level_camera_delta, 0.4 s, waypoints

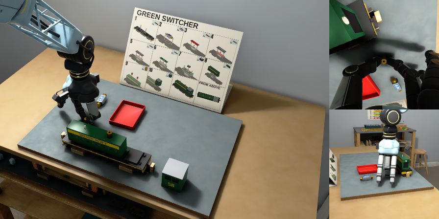R -228 815 870, 0 100 1, -71 -1 71, 12, tips 0 -19 175, 30 110 168, 0 16 178, -30 110 168. Camera 857, 3 66 75, 100 -5 0

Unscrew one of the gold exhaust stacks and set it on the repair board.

R500499500500500500502t500499500i500500500m500501500r500500500
